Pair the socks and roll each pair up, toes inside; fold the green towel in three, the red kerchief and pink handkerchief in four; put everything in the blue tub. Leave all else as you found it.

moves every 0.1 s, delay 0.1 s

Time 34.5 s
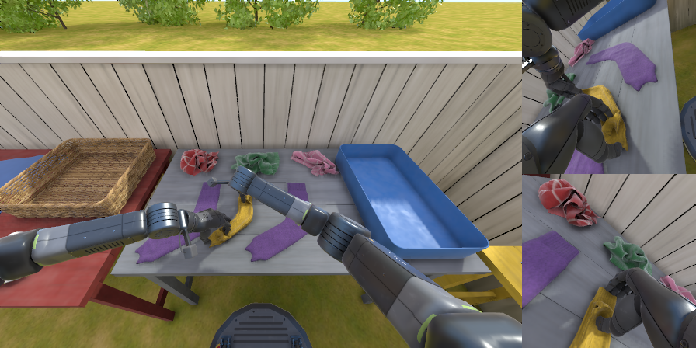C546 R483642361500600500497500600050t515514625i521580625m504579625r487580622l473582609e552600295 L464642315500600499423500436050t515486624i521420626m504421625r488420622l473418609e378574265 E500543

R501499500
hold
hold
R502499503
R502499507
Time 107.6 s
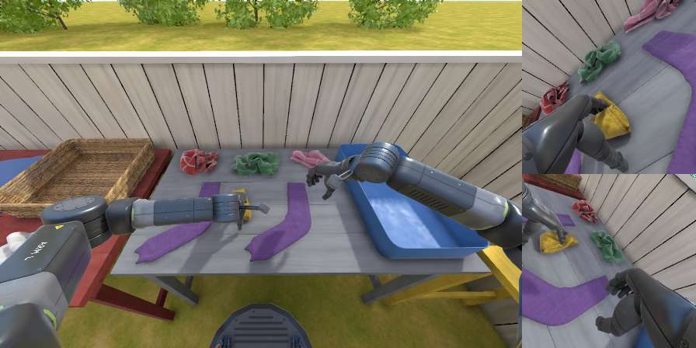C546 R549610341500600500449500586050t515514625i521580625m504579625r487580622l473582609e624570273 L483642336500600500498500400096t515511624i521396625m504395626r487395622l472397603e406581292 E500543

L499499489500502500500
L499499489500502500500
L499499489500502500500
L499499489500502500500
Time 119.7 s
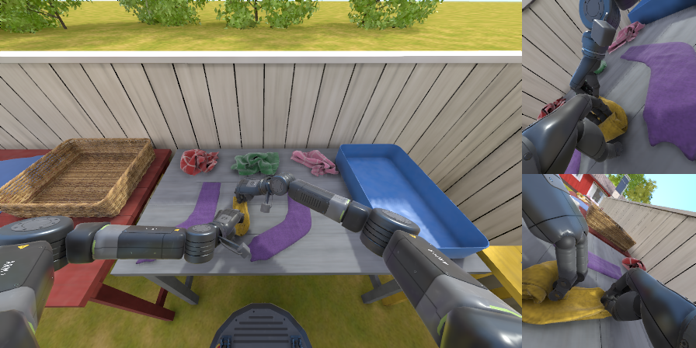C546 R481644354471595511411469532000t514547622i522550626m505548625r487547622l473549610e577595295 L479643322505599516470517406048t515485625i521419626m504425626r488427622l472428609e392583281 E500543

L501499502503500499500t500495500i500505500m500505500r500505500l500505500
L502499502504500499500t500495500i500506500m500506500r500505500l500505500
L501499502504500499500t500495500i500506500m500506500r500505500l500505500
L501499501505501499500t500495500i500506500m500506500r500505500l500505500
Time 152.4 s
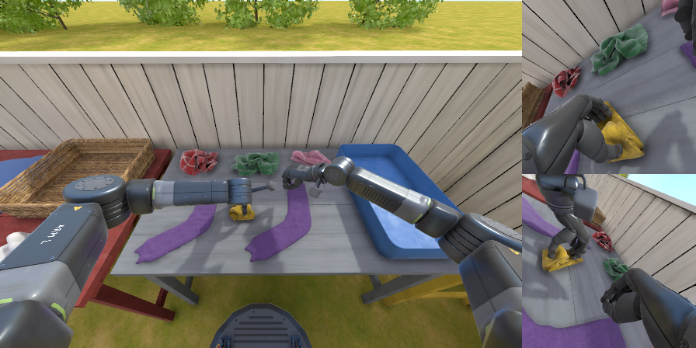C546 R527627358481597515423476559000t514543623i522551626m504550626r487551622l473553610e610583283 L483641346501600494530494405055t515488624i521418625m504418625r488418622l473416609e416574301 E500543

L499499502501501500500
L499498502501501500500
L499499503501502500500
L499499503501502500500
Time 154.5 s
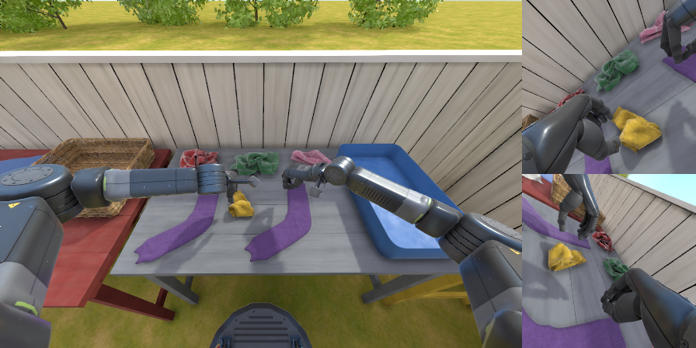C546 R527627358481597515423476559000t514543623i522551626m504550626r487551622l473553610e610582283 L473623344500600501496501400036t515477624i521428625m504426625r488426622l473424609e398561293 E500543

L461489475500515500500i500498500
L462493475500515500500e462488456
L463495475500516500500t500502500
L466496475500517499500
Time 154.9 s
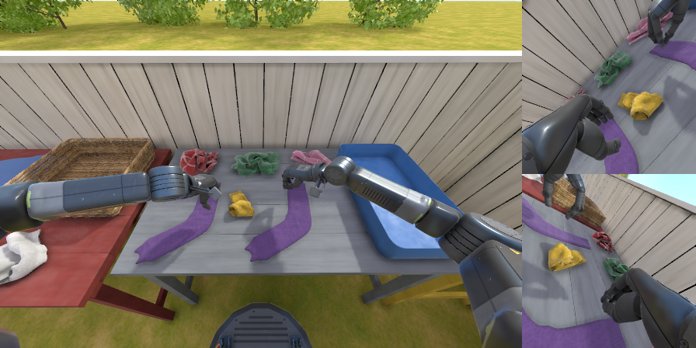C546 R527627358481597515423476559000t514543623i522551626m504550626r487551622l473553610e611582283 L457618334500600500474500403039t515480624i521426625m504426626r488425622l473423609e380556276 E500543

L469498474501517499500
L471499473501517499500
L473500473501517499500
L474499472502517499500
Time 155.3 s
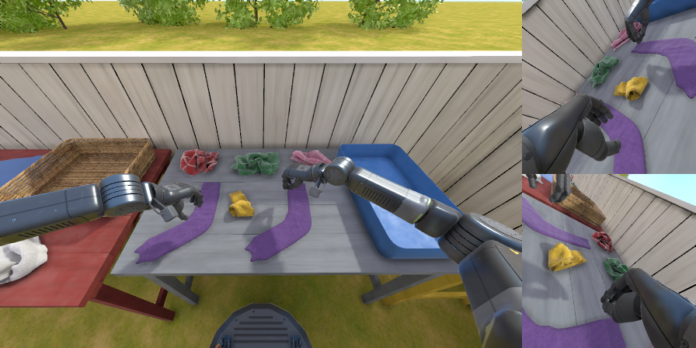C546 R527627358481597515423476559000t514543623i522551626m504550626r487551622l473553610e611583284 L444618323501600501451502413040t515481624i521425625m504426626r488425622l473423609e369553255 E500543

L475499472502516499500
L480499477501513499500
L487499484501510500500
L493500491500506500500
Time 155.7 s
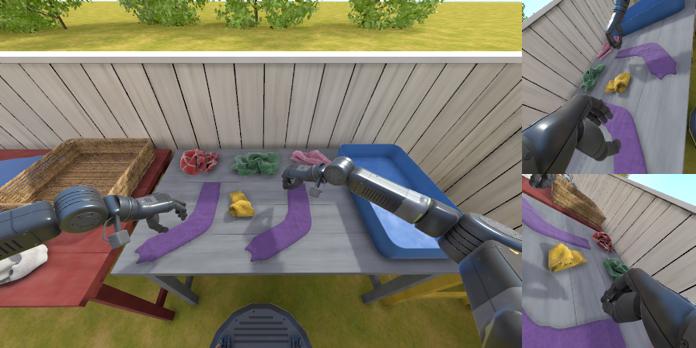C546 R527627358481597515423476559000t514543623i522551626m504550626r487551622l473553610e611583284 L435618314504600504435505424040t515481624i521425625m504426626r488425622l473423609e365552237 E500543

hold
hold
hold
hold
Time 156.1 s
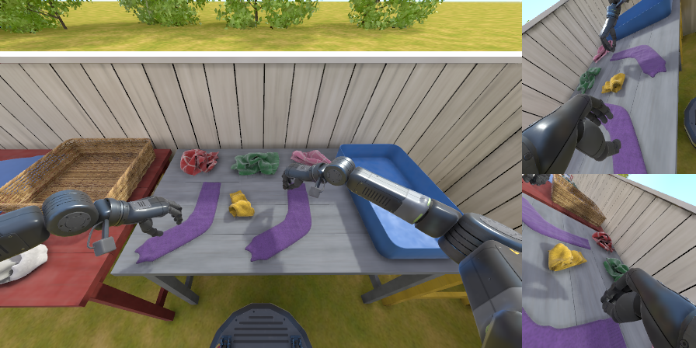C546 R527627358481597515423476559000t514543623i522551626m504550626r487551622l473553610e611583284 L432618310504600504430506429040t515481624i521425625m504426626r488425622l473423609e365552234 E500543

hold
L502499500
hold
hold
hold
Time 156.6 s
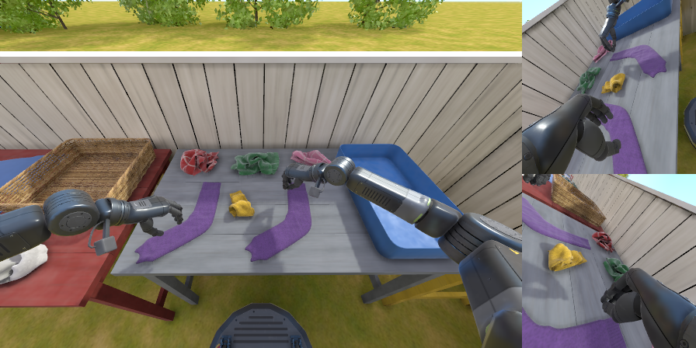C546 R527627358481597515423476559000t514543623i522551626m504550626r487551622l473553610e611582284 L432618311504600504430505429040t515481624i521425625m504426626r488425622l473423609e365552234 E500543

L507499506500502501500t500502500i500498500m500498499r500498500l500498500
L514499515500503501500
L523500525500505501500m500498500
L529501532500506501500
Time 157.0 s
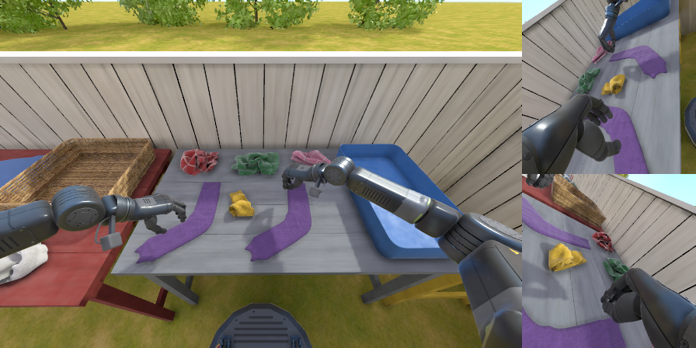C546 R527627359481597515423476559000t514543623i522551626m504550626r487551622l473553610e611583284 L435618314504600503428505431043t515482624i521424625m504424625r488424622l473422609e365552240 E500543

L532501534499507501500e516499554
L533502534499508501500
L533502534500508502500
L533504533500508501500
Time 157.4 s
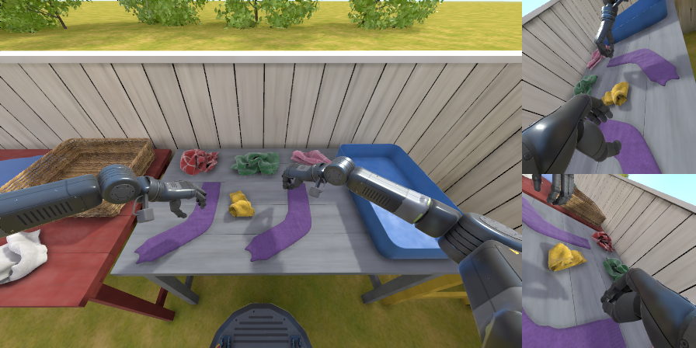C546 R527627358481597515423476559000t514543623i522551626m504550626r487551622l473553610e611582283 L447619327502600501421503438044t515482624i521424625m504423625r488423622l473422609e372552261 E500543

L533504533500508501500
L533506532500508501500
L532507531500508501500
L532510531500508501500e535507535
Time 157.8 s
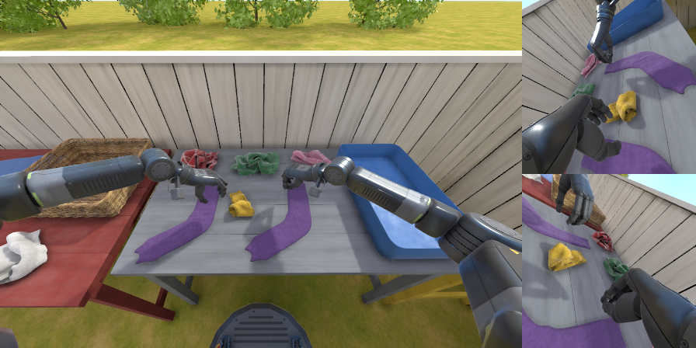C546 R527627358481597515423476559000t514543623i522551626m504550626r487551622l473553610e611582283 L461621342501600500415501448044t515482624i521424625m504423625r488423622l473422609e383554280 E500543

Rt500502499 L531515530500508501500
L529521526501507500500
L522531518501506500500
L513536512501505500500
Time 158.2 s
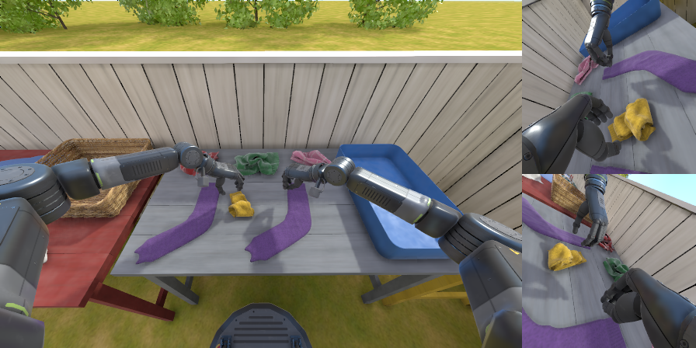C546 R527627358481597515423476559000t514543623i522551626m504550626r487551622l473553610e610582283 L474628355500600499409499458044t515482624i521424625m504423625r488423622l473422609e398560294 E500543

L505533505
L501525501
L499513499e503505501
hold
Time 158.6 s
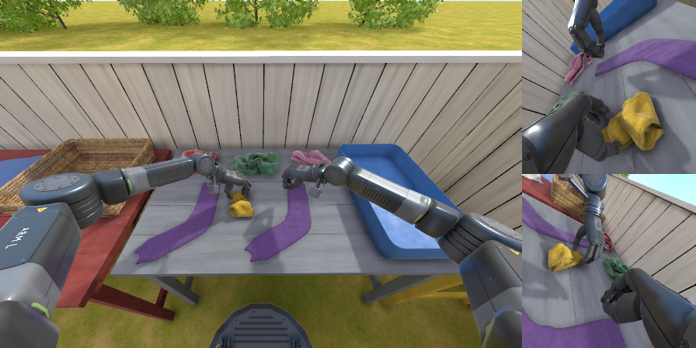C546 R527627358481597515423476559000t514543623i522551626m504550626r487551622l473553610e611582283 L477642358499600500407499462044t515482624i521424625m504423625r488423622l473422609e405569296 E500543

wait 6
Rt501502500
hold
hold
hold
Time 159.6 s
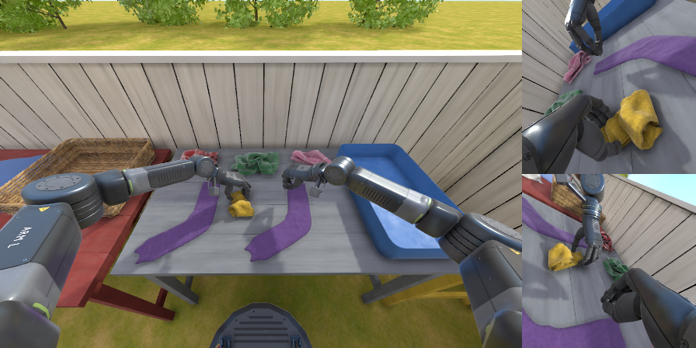C546 R527627358481597515423476559000t514543623i522551626m504550626r487551622l473553610e611582283 L477643358499600500407500462044t515482624i521424625m504423625r488423622l473422609e405569297 E500543

L499500499
L499501499
L500502499
L500502499
L500502499
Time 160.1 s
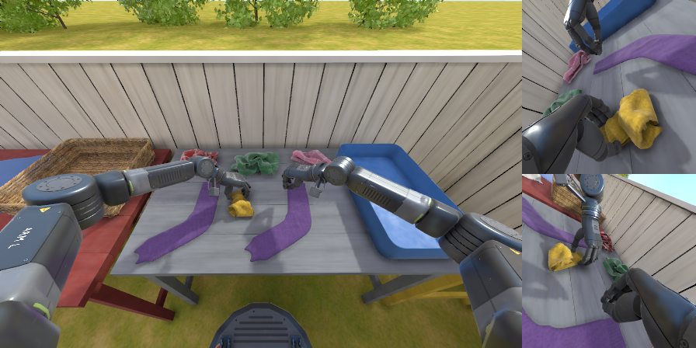C546 R527627358481597515423476559000t514543623i522551626m504550626r487551622l473553610e611582283 L477644358499600500407500462044t515482624i521424625m504423625r488423622l473422609e405569296 E500543

L500502499
L500502499
L500502499
hold
hold
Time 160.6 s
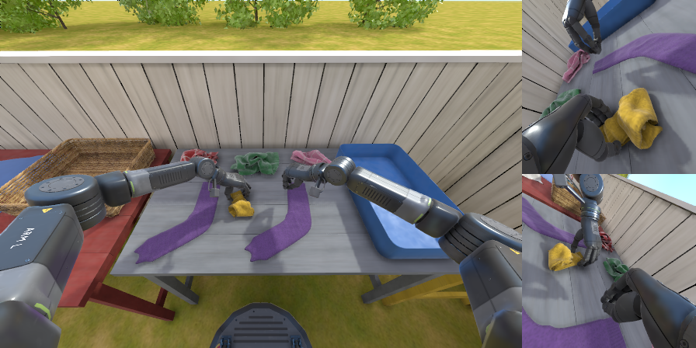C546 R527627358481597515423476559000t514543623i522551626m504550626r487551622l473553610e611582283 L477644358499600500407500462044t515482624i521424625m504423625r488423622l473422609e406570297 E500543

hold
Lm500501500r500501500l500501500
Lt500495500i500505500m500505500r500505500l500506500
hold
Lm500505500r500505500l500506500
Lt500496500i500504500m500506500r500505500l500505500
Li500504500r500505500l500505500
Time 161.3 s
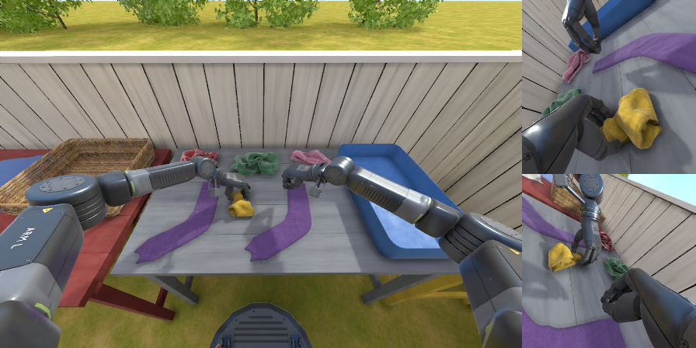C546 R527627358481597515423476559000t514543623i522551626m504550626r487551622l473553610e611582283 L477644358499600500407499462037t515480624i521428625m504428626r488427622l473427609e406570297 E500543

L500502499t501496500i500504500m500506500r500505500l500505500
Li500504500m500506500r500505500l500505500
Lt500496500i500504500m500506500r500505500l500505500
Lt500496500i500504500m500506499r500505500l500505500
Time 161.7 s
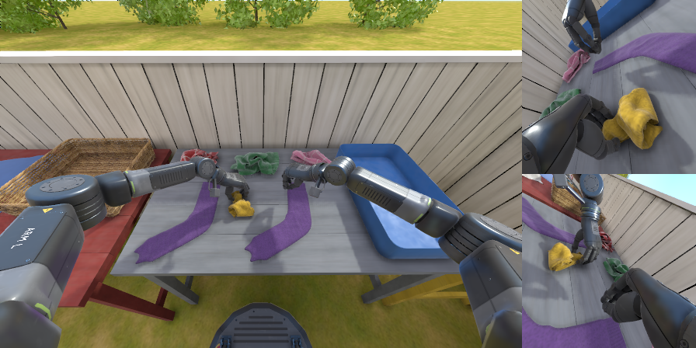C546 R527627358481597515423476559000t514543623i522551626m504550626r487551622l473553610e611582283 L477644358499600500407499462028t515477624i521433625m504435626r488434622l472434609e406570297 E500543

L500501498t500496500i500504500m500506499r500505500l500505500
Lt500496500i500504500m500505500r500505500l500505500
Lt501496500i500505500m500504500r500505500l500505500
L500502499t501496500i500505500m500504500r500505500l500505500
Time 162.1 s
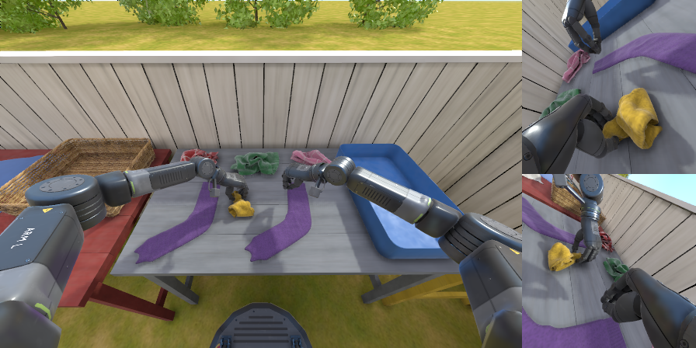C546 R527627358481597515423476559000t514543623i522551626m504550626r487551622l473553610e611582283 L477644358499600500407499462019t514474624i521437625m504442625r488440622l472440609e406570297 E500543

Lt501495500i500505500m500505500r500505500l500505500
Lt500495500i500505500m500505500r500505500l500505500
Lt500495500i500505500m500505500r500505500l500505500
L500501498t500497500i500506500m500506500r500505500l501505500
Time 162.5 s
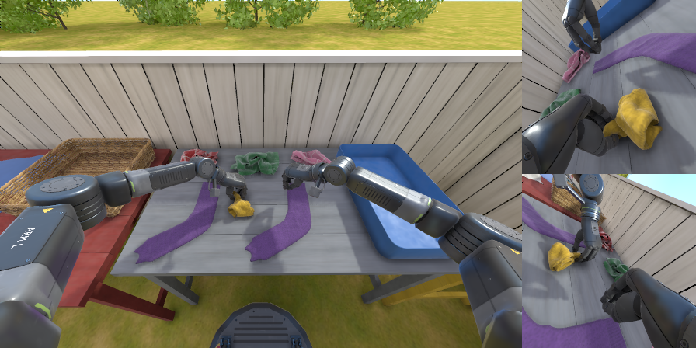C546 R527627358481597515423476559000t514543623i522551626m504550626r487551622l473553610e611582283 L477644358499600500407499462010t515470624i521443626m504447626r488446622l472446609e406570297 E500543

Lt501500500i500506499m500506499r500505500
Lt501500500i500507499
Lt501497500m500502499
Lt502482495i499508496m501505497
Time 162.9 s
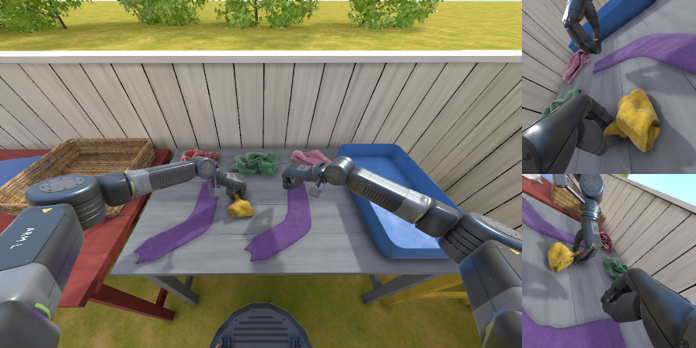C546 R527627358481597515423476559000t514543623i522551626m504550626r487551622l473553610e611582283 L477644358499600500407500462007t515471625i522448626m503451626r488452622l473451609e406570297 E500543

Lt503469489i498514493m501509495
L499502499t505461483i497518491m502512494
hold
hold
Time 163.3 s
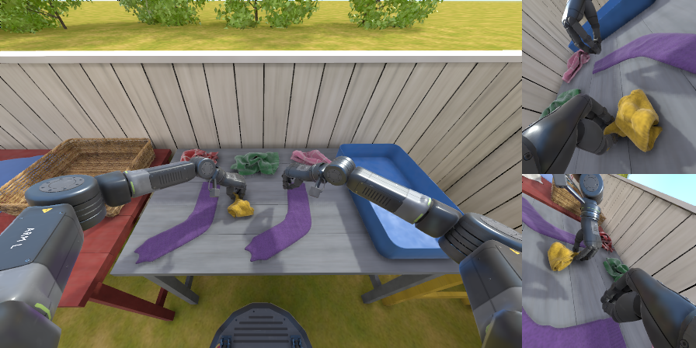C546 R527627358481597515423476559000t514543623i522551626m504550626r487551622l473553610e611582283 L477644358499600500407500462002t515467624i523449625m502452626r488453622l473451609e406570297 E500543

Li496520491
Lt505464483i496521490
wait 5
Ri500498499
Rt500502499
hold
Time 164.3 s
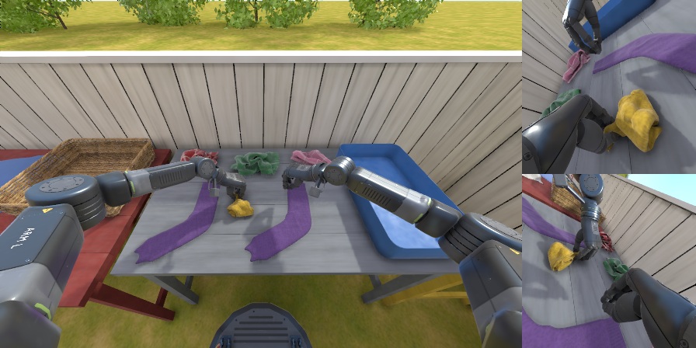C546 R527627358481597515423476559000t514543623i522551626m504550626r487551622l473553610e611582283 L477644358499600500407500462001t515466624i522449626m502452626r488453622l473451609e406570297 E500543

L500501499
hold
hold
Li497522490
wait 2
Lt505463483
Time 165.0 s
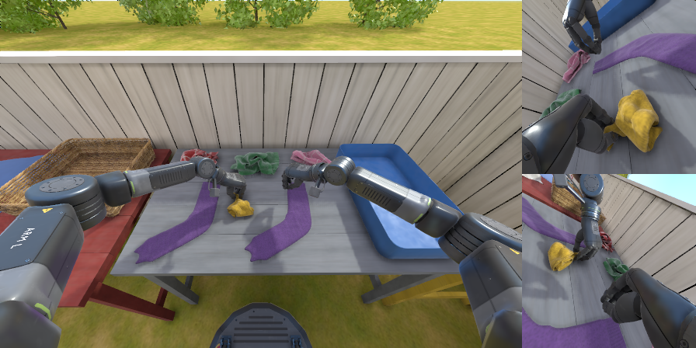C546 R527627358481597515423476559000t514543623i522552626m504550626r487551622l473553610e611582283 L477644358499600500407500462001t515466624i521449626m502452626r488453622l473451609e406570297 E500543

Ri499497499 L499502499
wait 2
L500494496500501499500
L500485493501502498500
L501473490501502496500
L501465488501503496500
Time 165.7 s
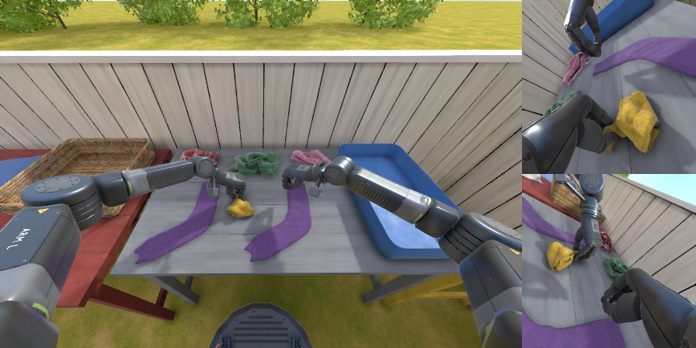C546 R527627358481597515423476559000t514543623i522551626m504550626r487551622l473553610e611582283 L477642357501600501407501464001t515466624i521449626m502452626r488453622l473451609e404569296 E500543

L501460485501503496500e484483493
R500499499 L502460485502503495500e484483492
L502462484502504495500e485486491
L501463483501505494500e485488490
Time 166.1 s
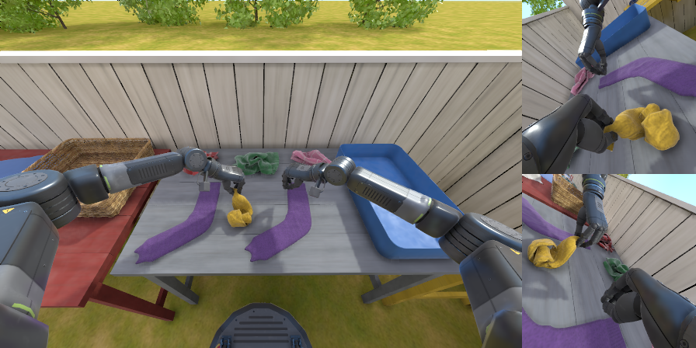C546 R527627358481597515423476559000t514543623i522551626m504550626r487551622l473553610e611582283 L478627352507600503406507468001t515466624i521449626m502451626r488453622l473451609e397562292 E500543

L501464482501505494500e485491489
L501464481501505494500e486493489
L501464480501505494500e487492489
L501464479501505494500
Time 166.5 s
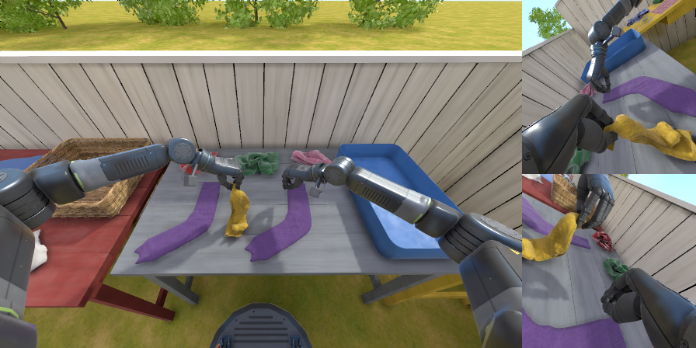C546 R527627358481597515423476559000t514543623i522551626m504550626r487551622l473553610e611582283 L479612344515599504405516475001t515466624i521449626m502451626r488453622l473451609e391558288 E500543

L501464480501505494500
L501463482501505494500
L501463485501505494500
L502462487500505495500i498523489
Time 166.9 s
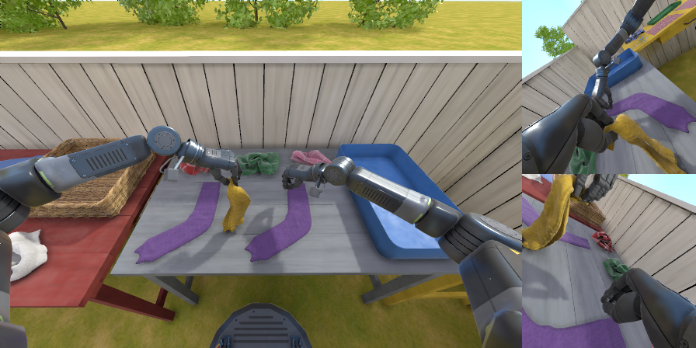C546 R527627358481597515423476559000t514543623i522551626m504550626r487551622l473553610e611582283 L480597337524597505405525482001t515465624i521448626m502451627r488453622l473451609e386555283 E500543

L502462488500505495500e497490497
L502463489500505495500e497490497
L502468491500504496500e498493498
L501477494500503497500e500496500
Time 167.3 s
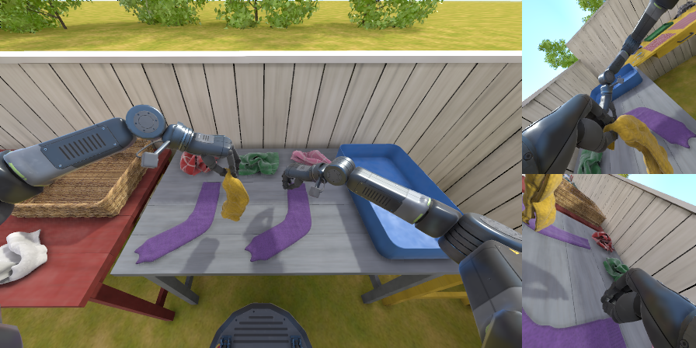C546 R527627358481597515423476559000t514543623i522551626m504550626r487551622l473553610e611582283 L481581332531595504406532489000t516465624i521448626m502452626r488453622l473451609e384551281 E500543

L501488497
hold
hold
L500499499
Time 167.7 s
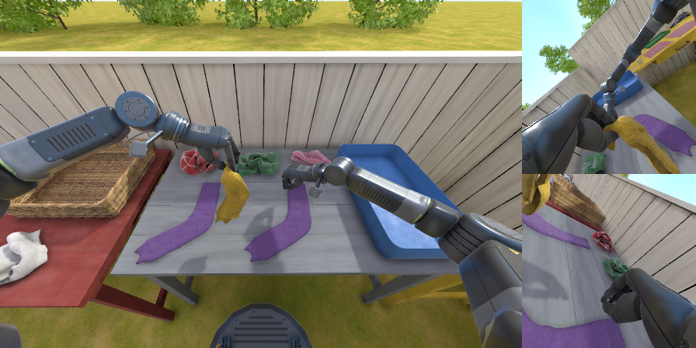C546 R527627358481597515423476559000t514543623i522551626m504550626r487551622l473553610e611583283 L481575330534594503406534491000t516465624i521448626m502452626r488453622l473451609e384550281 E500543

hold
hold
hold
hold
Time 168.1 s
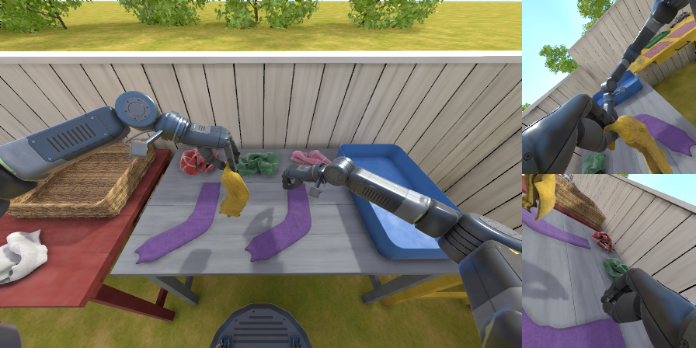C546 R527627358481597515423476559000t514543623i522551626m504550626r487551622l473553610e611583283 L481575330534594503406534491000t516465624i521448626m502452626r488453622l473451609e384550281 E500543

hold
hold
hold
hold
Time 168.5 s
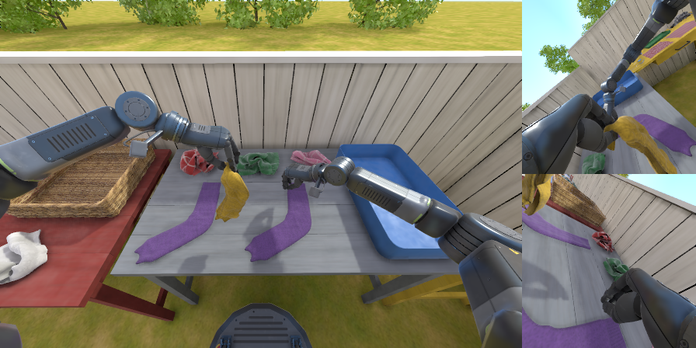C546 R527627358481597515423476559000t514543623i522551626m504550626r487551622l473553610e611583283 L481575330534594503406534491000t516465624i521448626m502452626r488453622l473451609e384550281 E500543

hold
hold
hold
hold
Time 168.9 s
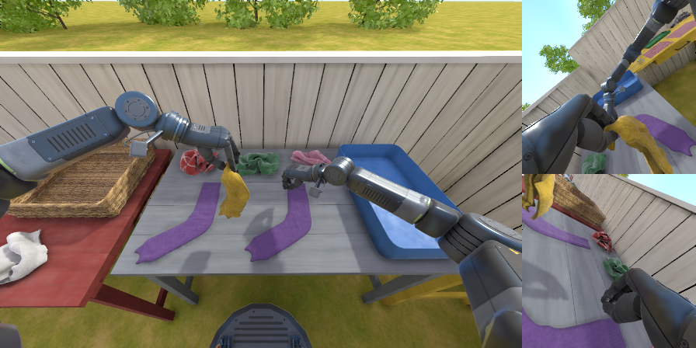C546 R527627358481597515423476559000t514543623i522551626m504550626r487551622l473553610e611583283 L481575330534594503406534491000t516465624i521448626m502452626r488453622l473451609e384550281 E500543

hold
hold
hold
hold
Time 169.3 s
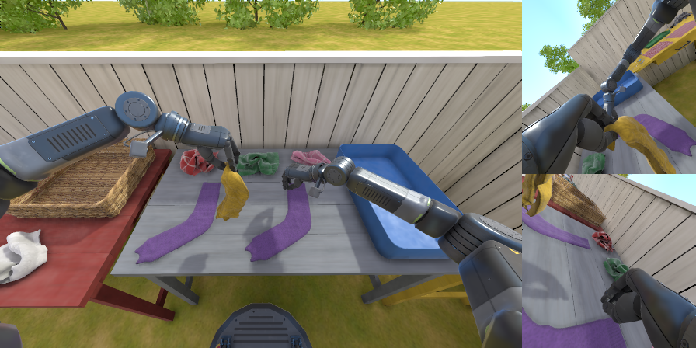C546 R527627358481597515423476559000t514543623i522551626m504550626r487551622l473553610e611583283 L481575330534594503406534491000t516465624i521448626m502452626r488453622l473451609e384550281 E500543

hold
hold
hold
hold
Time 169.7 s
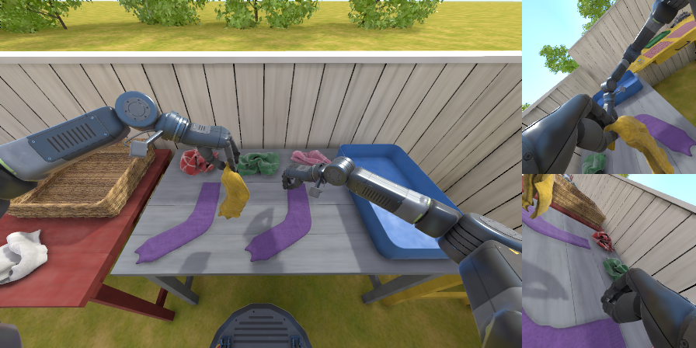C546 R527627358481597515423476559000t514543623i522551626m504550626r487551622l473553610e611583283 L481575330534594503406534491000t516465624i521448626m502452626r488453622l473451609e384550281 E500543

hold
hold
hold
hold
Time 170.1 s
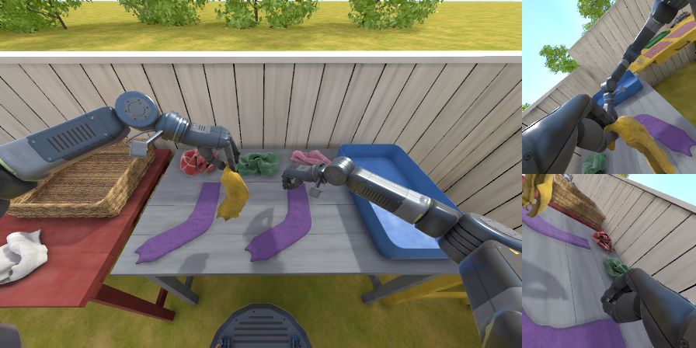C546 R527627358481597515423476559000t514543623i522551626m504550626r487551622l473553610e611583283 L481575330534594503406534491000t516465624i521448626m502452626r488453622l473451609e384550281 E500543

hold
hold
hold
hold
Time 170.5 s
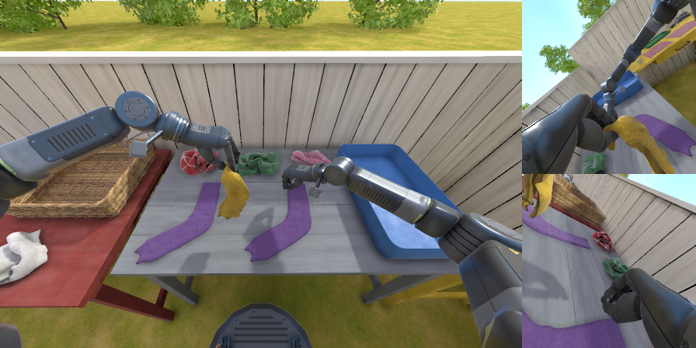C546 R527627358481597515423476559000t514543623i522551626m504550626r487551622l473553610e611583283 L481575330534594503406534491000t516465624i521448626m502452626r488453622l473451609e384550281 E500543

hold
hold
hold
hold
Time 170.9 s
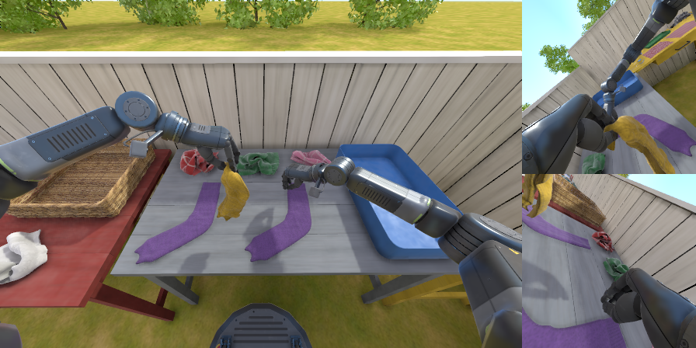C546 R527627358481597515423476559000t514543623i522551626m504550626r487551622l473553610e611583283 L481575330534594503406534491000t516465624i521448626m502452626r488453622l473451609e384550281 E500543

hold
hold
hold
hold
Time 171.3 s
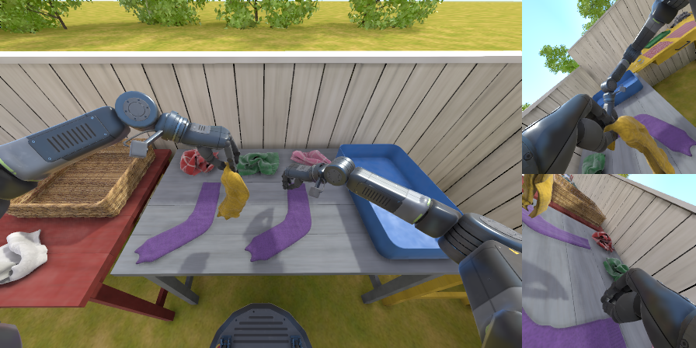C546 R527627358481597515423476559000t514543623i522551626m504550626r487551622l473553610e611583283 L481575330534594503406534491000t516465624i521448626m502452626r488453622l473451609e384550281 E500543

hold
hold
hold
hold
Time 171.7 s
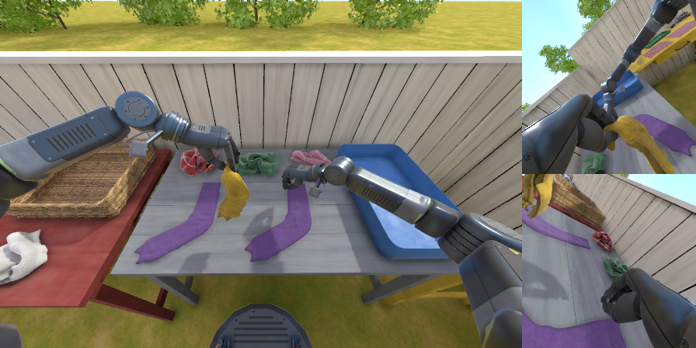C546 R527627358481597515423476559000t514543623i522551626m504550626r487551622l473553610e611583283 L481575330534594503406534491000t516465624i521448626m502452626r488453622l473451609e384550281 E500543

L498501494
L496504488500501501500
L493509480500501502500
L491512476500501503500
L491515475500501504500
